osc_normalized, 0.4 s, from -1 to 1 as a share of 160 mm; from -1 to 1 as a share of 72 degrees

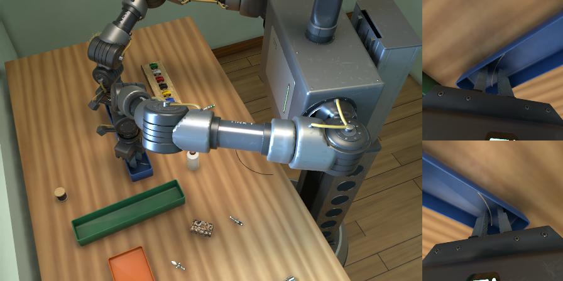R 585 -228 19, 0 0 -100, 86 -52 0, 22. L 541 -39 20, 0 0 -100, -54 -84 0, 22. Base. Camera 432 769 1142, -10 -60 -79, -99 16 0

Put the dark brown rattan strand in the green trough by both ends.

[-0.004, 0.014, 0.003, 0.000, 0.000, -0.032, 0.60, 0.002, -0.013, -0.003, 0.000, 0.002, 0.034, 0.60, 0.000, 0.000, 0.000]
